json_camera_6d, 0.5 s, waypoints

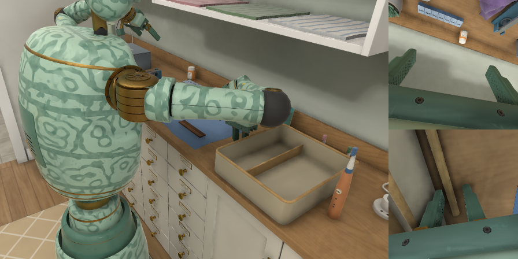R 164 56 1073, 3 91 42, -61 -32 73, 30. L -199 -405 1289, 46 36 81, -74 -35 58, 110. Base. Camera 600, 3 -87 -49
{"right": {"position": [0.164, 0.056, 1.073], "rotation": [-0.794, 0.279, -0.540, -0.607, -0.319, 0.728], "gripper": 0.030}, "left": {"position": [-0.199, -0.405, 1.289], "rotation": [-0.490, 0.866, -0.104, -0.738, -0.348, 0.578], "gripper": 0.110}, "base": [0.000, 0.000, 0.000]}

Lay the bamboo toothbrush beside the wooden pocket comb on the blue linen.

{"right": {"position": [0.163, 0.064, 1.078], "rotation": [-0.795, 0.279, -0.540, -0.606, -0.319, 0.728], "gripper": 0.030}, "left": {"position": [-0.199, -0.405, 1.289], "rotation": [-0.490, 0.866, -0.104, -0.738, -0.348, 0.578], "gripper": 0.110}, "base": [0.000, 0.000, 0.000]}
